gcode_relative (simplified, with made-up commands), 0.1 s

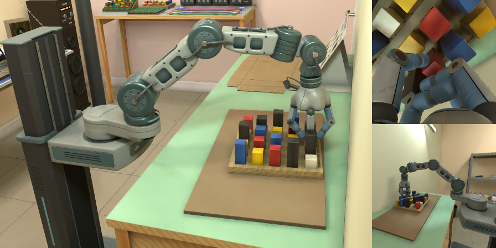R 713 91 940, 4 5 -100, 99 12 4, 30, tips 0 -23 158, -16 0 128, 0 26 158, 22 0 96. Base. Camera 803 -1115 1536, -34 84 -42, 94 35 -7

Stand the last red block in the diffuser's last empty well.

G91 G1 X0.0 Y0.0 Z0.9 A0.0 B0.0 C0.0 S33.4
M100 (thumb) 0.0 -2.9 -0.3
M100 (middle) 0.0 -1.8 0.0
